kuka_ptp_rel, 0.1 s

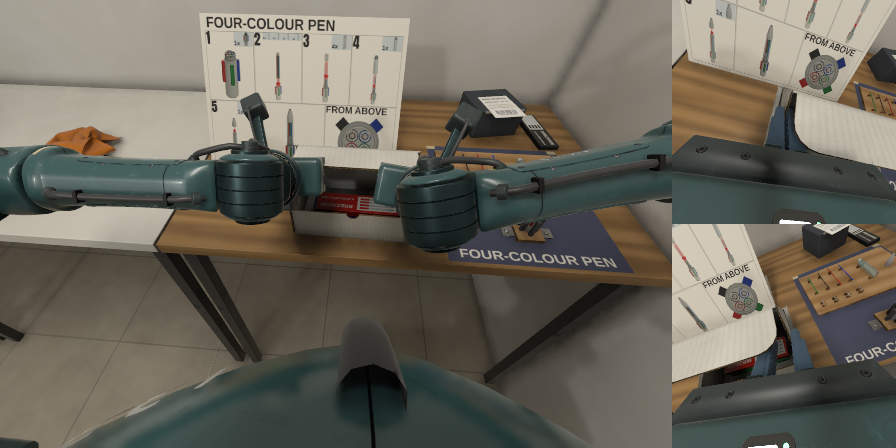R joints 94 28 -101 129 33 -99 110, 469 -85 899, 83 -9 -55, -14 -99 -4, 20. L joints 79 39 -89 128 23 -88 92, 498 101 885, 83 -3 -56, 0 -100 6, 2. Torso joints 275. Base. Camera 107 6 1200, 66 5 -75, 8 -100 0

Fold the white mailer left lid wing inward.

R: PTP_REL {A1 0.90, A2 3.09, A3 0.43, A4 2.68, A5 0.61, A6 0.16, A7 -0.68}
L: PTP_REL {A1 0.33, A2 -0.08, A3 0.17, A4 0.06, A5 0.43, A6 -0.20, A7 -0.10}
L: GRIP(3.9)
SET_torso({t1 -2.4})
